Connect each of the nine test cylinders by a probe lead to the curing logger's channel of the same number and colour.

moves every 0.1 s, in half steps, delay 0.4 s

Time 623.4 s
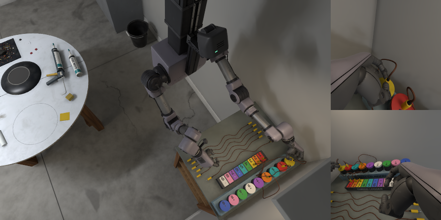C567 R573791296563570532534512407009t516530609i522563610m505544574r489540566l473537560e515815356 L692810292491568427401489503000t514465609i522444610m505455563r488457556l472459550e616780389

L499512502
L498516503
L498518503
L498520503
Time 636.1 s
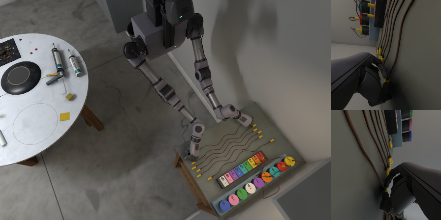C567 R538842303439572466539489408001t516535609i522558610m505544574r489540566l473537560e505796402 L649842368560571536441510580001t515465609i522442610m505456574r489460566l473462560e568803441

R503478502t502506498i500494498m500500497r500500497l500500498 L498478499t502495498i499505498m500500497r500500497l500500498
R507460504502500497500m500500497l500500498 L493460496496500502500m500500497l500500498
R510446506505502491500m500500497r500500497l500500498 L485446494492498509500m500500497r500500497l500500498
R511440509510504483500t502507497i499493496m500500497l500500498 L478438494488498516500t502493497i499507497m500500497l500500498
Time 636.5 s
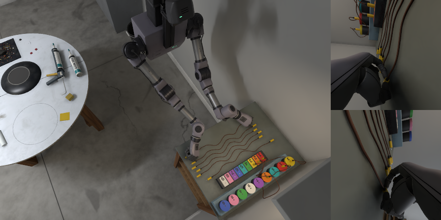C567 R538841304439572466539490408000t514536607i522557609m505544571r489540563l473537557e505796402 L649841368560571536440510580000t514464608i522443609m505456571r489460563l473462557e568803441

R512438512513506473500m500500497r500501497l500501498 L474436497483496525500
R508442514516506468500t502509496i499491495m500500497r500501497l500501498 L469440501480496530500t502491496i499508496m500500497r500499497l500499498
R503448515517506466500t502511495i499490494m500500497l500501498 L466446503479496532500t503490495i499510494m500500497l500499498
R499454518517504466500t503512494i499488493r500501498l500501498 L465454505479496532500t503488494i499511493
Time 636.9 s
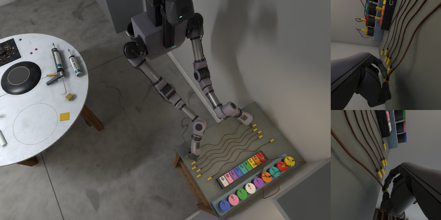C567 R540832305444577470537491408000t515536608i522557609m505544567r489540560l473537555e506796404 L646831367555577533439510579000t515464608i522443609m505456567r489460559l473462554e565803440

R498458520515504467500t503514493i499487492m500501498 L465456508479496532500t503486493i499513492m500499498r500499499l500499499
R494460522516504465500t504515492i499486491r500501499l500501499 L463456511479498532500t504485492i499514491r500498499l500499499
R493464524517504466500t504516491i499485490l500501499 L462462513479498532500t504484491i499515490
R489464526517504466500r500501500 L462464513479496532500l500499499
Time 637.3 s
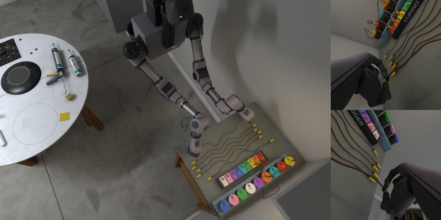C567 R542821309463591482532493405000t515536608i522557609m505544564r488541557l473539552e507796405 L638821367536591521435508576000t515464608i522443609m505456564r488459557l473462552e564803439

R488466528517504466500 L461466515479496532500
R487468530516504465500 L461468515479498532500
R486470531516502465500 L459472515479498532500
R485472533517502466500t504514493i499486492 L459472515479498532500
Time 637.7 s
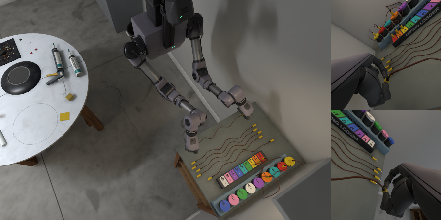C567 R541812315491599495527498404000t514536608i522557609m505545563r488543556l472540551e506798406 L628811369510599504432504573000t514464608i522443609m505455563r488457556l472460551e564803440

R484472532517502466500t504515492i499485490 L459472515478498534500
R484470535517502466500t504516492 L458472517478498534500
R483472537517502466500 L458472517479498532500
R483472537516502465500 L458472517479498532500
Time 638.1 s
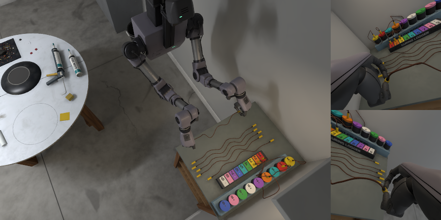C567 R539807322513599505526501403000t514536608i522557609m505545563r488543556l472540551e501802406 L619806372491599490430501572000t514464608i522443609m505455563r488457556l472460551e564806443

R482472538516502465500 L458474517481498533500
R484472539517500466500 L457474519481498533500
R484472539517500466500 L458474517479498532500
R483474537516500468500 L460476516480498530500
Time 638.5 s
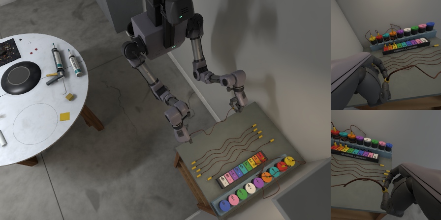C567 R537800330538591516525506403000t515536608i522557610m505545563r488543556l472540551e495807405 L609800374468591474430496571000t514464608i522443609m505455563r488457556l472460551e566809447

R485476533514502471500 L466480515482498527500
R490484522509500480500 L476486509489500519500
R497492510t504514493i499486491 Lt504485493i499514492
Rt504513494i499488492 L498498499t503490496i499510495
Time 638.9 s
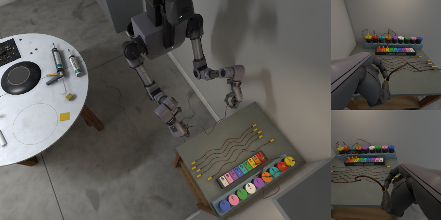C567 R534794339559577525527511404000t515536608i522557610m505545563r488543556l472540551e484813405 L599794378449577461430490571000t514464608i522443609m505455563r488457556l472460551e567814454

Rt503508496i499492495r500500499 Lt503492497i499508496
R500502500t503507497
Lt503492496
hold
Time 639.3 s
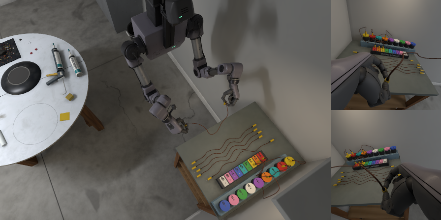C567 R533791342565570528528512405000t515536608i522557610m505545563r488543556l472540551e480815405 L596791379443570457431488571000t514464608i522443610m505455563r488457556l472460551e568815457

R499502497
hold
hold
hold
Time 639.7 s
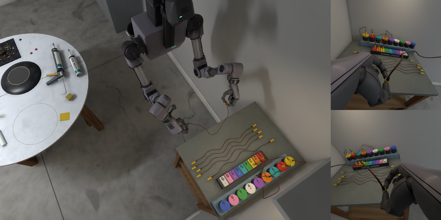C567 R533791342565570528528512405000t516535609i522556609m505545563r488543555l472540551e480815405 L596791379443571458431488571000t515464609i522443610m505455563r488457556l472460551e568815457

hold
hold
hold
B504500501
